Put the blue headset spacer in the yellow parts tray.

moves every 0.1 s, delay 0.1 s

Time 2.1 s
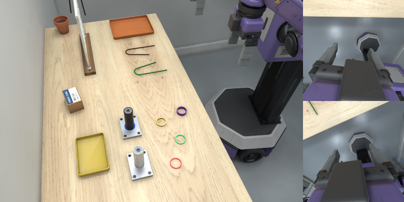C549 R542625480500600500492500600094e586589550 L563619401500600500492500600094e634607384

hold
B503500500
B512500500
B525500500
B537500500
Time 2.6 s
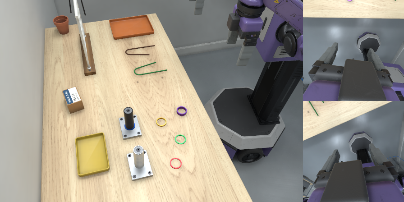C549 R540625480499600500492500600094e584589550 L561619401500600500492500600094e632607384

B547500500
B556500500
B563500500
B567500500
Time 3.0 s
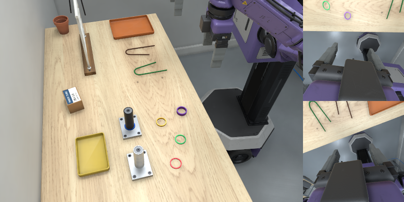C549 R519625478500600500492500600094e566589548 L540619399500600500492500600094e614607383

B568500501
B567500501
B563500500
B557500500
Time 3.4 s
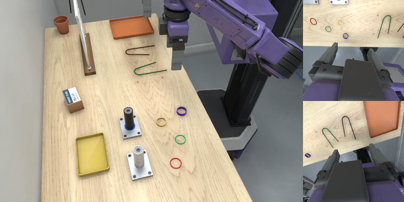C549 R491625476500600500492500600094e538589546 L512619397500600500492500600094e586607380

B550500500
B540500500
B528500500
B515500500
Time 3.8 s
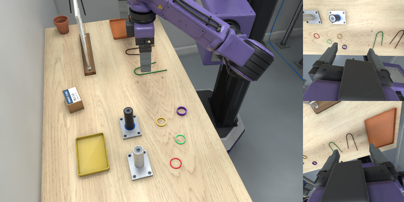C549 R471626474500600500492500600094e517589544 L492620395501600500492500600094e565607379

hold
hold
hold
hold
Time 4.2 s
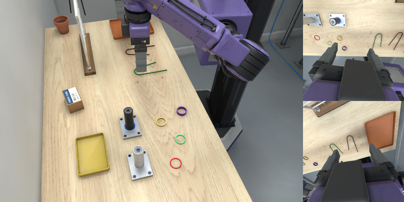C549 R470625474500600500492500600094e513589544 L491619395500600500492500600094e561607378

hold
L496502490
L493504478
L487508463
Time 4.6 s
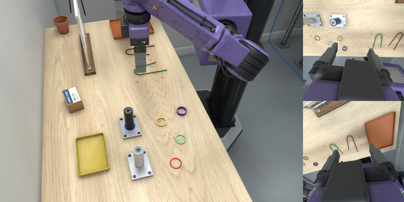C549 R470625474500600500492500600094e513589544 L490619394500600500492500600094e561607378

L482513453500500500472
L480523449
L481533451
L486545461
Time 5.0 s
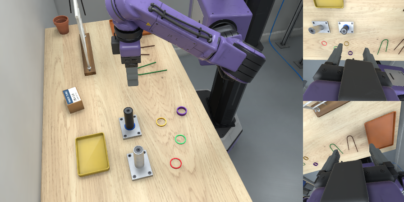C549 R470625474500600500492500600094e513589544 L485624379500600501492499600066e559608378

L490554471
L494561483
L497564492
L499563498
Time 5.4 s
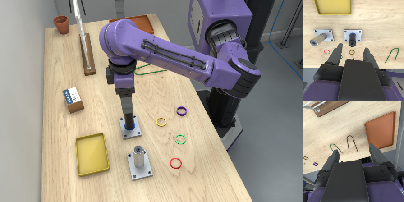C549 R470625474500600500492500600094e513589544 L481642370501600500492500600066e558618374

L500560500
L501550501
L501540501
L501524501
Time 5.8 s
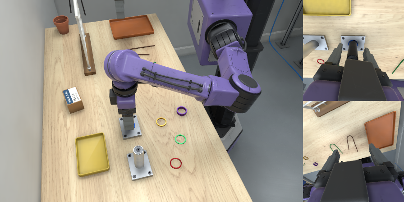C549 R470625474500600500492500600094e513589544 L481661370500600500492500600066e561630370

L500512500
hold
hold
hold
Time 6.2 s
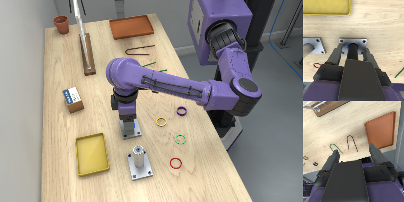C549 R470625474500600500492500600094e513589544 L481665370500600500492500600066e562633370

L500500500500500500482
L500502500
L500504501
L500506501
L500507500
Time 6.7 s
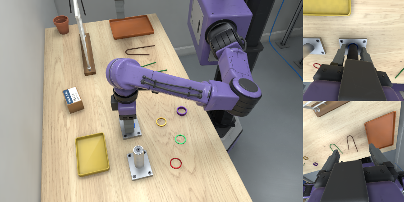C549 R470625474500600500492500600094e513589544 L481666370500600500492500600048e562633370

L500508500
L500508500
L500508500
L500500500
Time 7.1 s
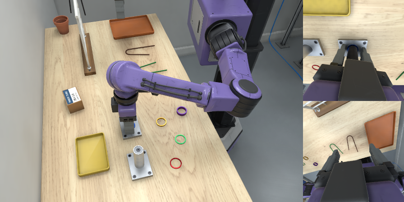C549 R470625474500600500492500600094e513589544 L481668370500600500492500600048e563634369

hold
hold
hold
hold
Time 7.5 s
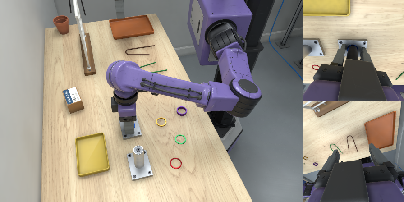C549 R470625474500600500492500600094e513589544 L481668370500600500492500600048e563634370

hold
L500500500500500500460
L500500500500500500460
L501500500500500500463
L501500502
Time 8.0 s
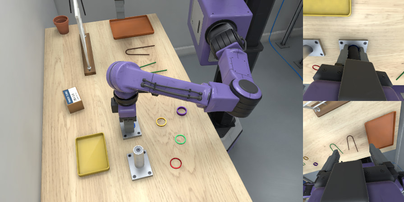C549 R470625474500600500492500600094e513589544 L481668370500600500492500600034e563634369

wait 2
L501499502
L500497501
L500495500
L500493500
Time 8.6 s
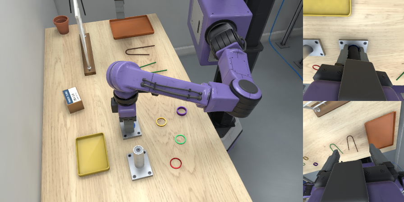C549 R470625474500600500492500600094e513589544 L481668370500600500492500600034e563634369

L500492500
L500493500
L500492500
L500492500
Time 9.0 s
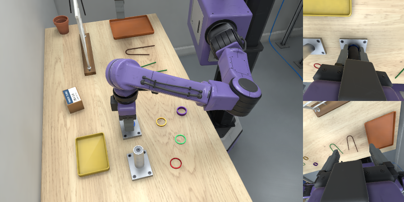C549 R470625474500600500492500600094e513589544 L481665369500600500492500600034e562633370

L500492500
L500493500
L500493500
L500493500
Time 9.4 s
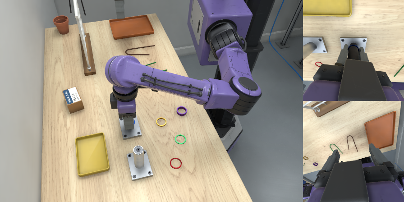C549 R470625474500600500492500600094e513589544 L481663369500600500492500600034e562632370

L500492500
L500492500
L500492500
L500492500
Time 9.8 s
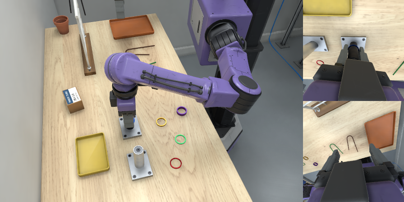C549 R470625474500600500492500600094e513589544 L481660369500600500492500600034e561631370

L500492500
L500493500
L500493500
L500493500
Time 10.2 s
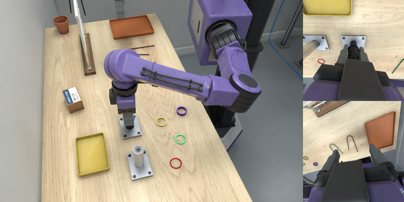C549 R470625474500600500492500600094e513589544 L481658369500600500492500600034e561629370

L500492500
L500492500
L500492500
L500493500
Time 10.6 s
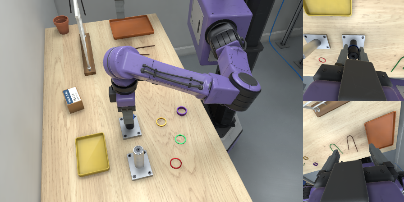C549 R470625474500600500492500600094e513589544 L481656369500600500492500600034e561628371

L500493500
L500493500
L500492500
L500492500
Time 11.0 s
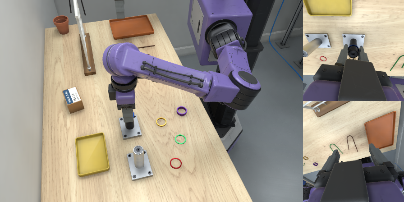C549 R470625474500600500492500600094e513589544 L481653369500600500492500600034e560627371

L500492500
L500493500
L500493500
L500493500
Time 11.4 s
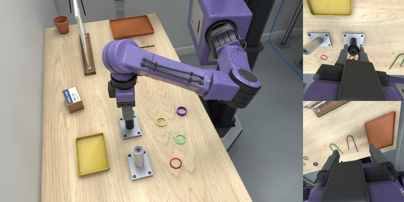C549 R470625474500600500492500600094e513589544 L481651369500600500492500600034e560626371

L500492500
L500492500
L500492500
L500493500
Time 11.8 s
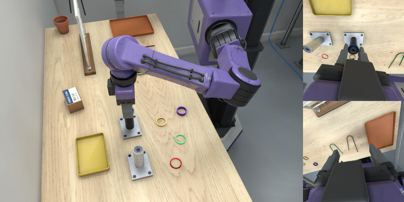C549 R470625474500600500492500600094e513589544 L481648369500600500492500600034e559624372

L500493500
hold
hold
hold
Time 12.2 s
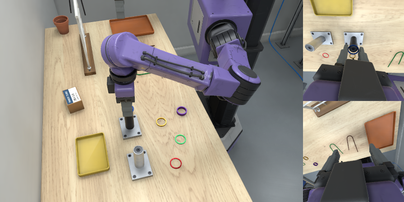C549 R470625474500600500492500600094e513589544 L481646369500600500492500600034e559623372

hold
L490492491
L479486481
L465487468
L456495460
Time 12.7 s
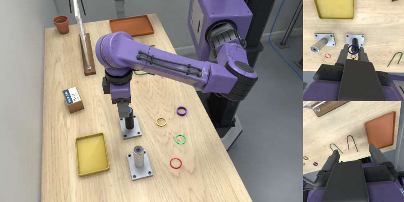C549 R470625474500600500492500600094e513589544 L478644366501600501492499600034e556620373

L452511456
L453525457
L460541463
L469550471
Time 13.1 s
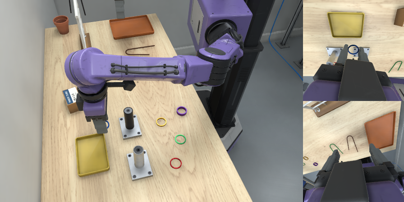C549 R470625474500600500492500600094e513589544 L463647353501600501492499600034e540614381

L480550480
L489543488
L495528495
hold
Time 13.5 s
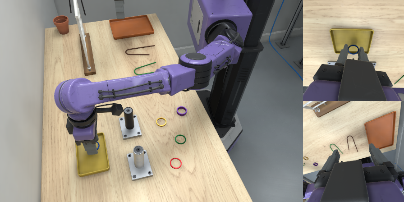C549 R470625474500600500492500600094e513589544 L456662346501600500492500600034e530621384

hold
hold
L500500500
hold
hold
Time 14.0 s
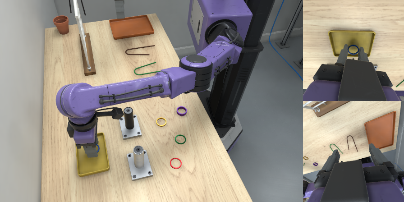C549 R470625474500600500492500600094e513589544 L456665346500600500492500600034e530623383

L500505500
L500510500
L500513500
L500512500
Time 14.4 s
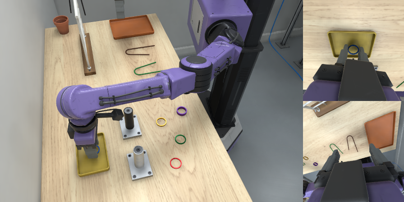C549 R470625474500600500492500600094e513589544 L456667346500600500492500600034e530623383

hold
hold
hold
hold
L500500500500500500514
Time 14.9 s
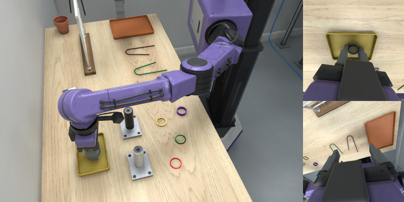C549 R470625474500600500492500600094e513589544 L456669346500600500492500600034e531624382

L500500500500500500510
hold
hold
L500494500
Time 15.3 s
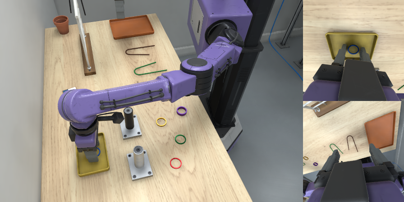C549 R470625474500600500492500600094e513589544 L456669346500600500492500600044e531624382

L500484500
L503468502500500500526
L507451506
L513441512500500500535
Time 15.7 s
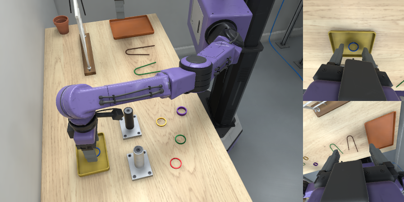C549 R470625474500600500492500600094e513589544 L456663346500600500492500600070e530623383

L519438517
L520449517
L514468512
hold
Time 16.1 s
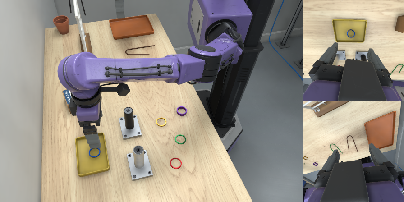C549 R470625474500600500492500600094e513589544 L461645351499600500492500600093e534614384

L502497502
hold
hold
hold
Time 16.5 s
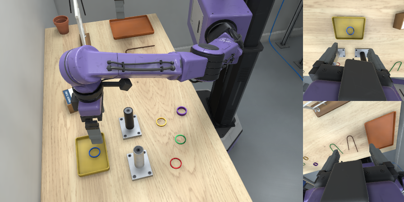C549 R470625474500600500492500600094e513589544 L462643352500600500492500600093e536613384

hold
hold
hold
hold
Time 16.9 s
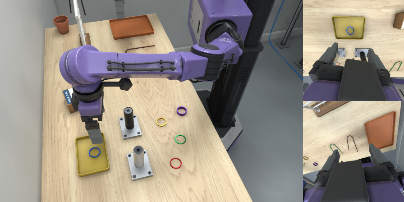C549 R470625474500600500492500600094e513589544 L462643352500600500492500600093e536613384

hold
hold
hold
hold
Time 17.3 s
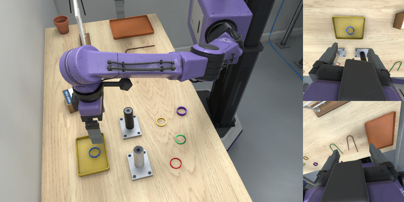C549 R470625474500600500492500600094e513589544 L462643352500600500492500600093e536613384

done
